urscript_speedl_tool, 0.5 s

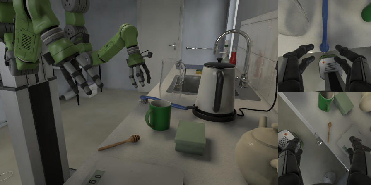R -160 152 542, 46 89 3, 51 -24 -83, 126, tips 18 -74 147, 18 74 147, -18 74 147, -18 -74 147. L 15 235 903, 26 95 -17, -44 -4 -90, 55, tips 18 35 147, 18 -35 147, -18 -35 147, -18 35 147. Camera 339, 0 30 95, 100 1 0

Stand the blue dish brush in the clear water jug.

speedl(in_tool([0.000, 0.000, 0.000, 0.00, 0.00, 0.00]), a=5) # right
rq_move(0) # right
set_thumb([0.000, 0.000, 0.000]) # right
set_index([0.000, 0.000, 0.000]) # right
set_middle([0.000, 0.000, 0.000]) # right
set_ring([0.000, 0.000, 0.000]) # right
speedl(in_tool([0.002, 0.001, 0.036, 0.00, 0.00, 0.00]), a=5) # left
rq_move(144) # left
set_thumb([0.000, 0.000, 0.000]) # left
set_index([0.000, 0.000, 0.000]) # left
set_middle([0.000, 0.000, 0.000]) # left
set_ring([0.000, 0.000, 0.000]) # left
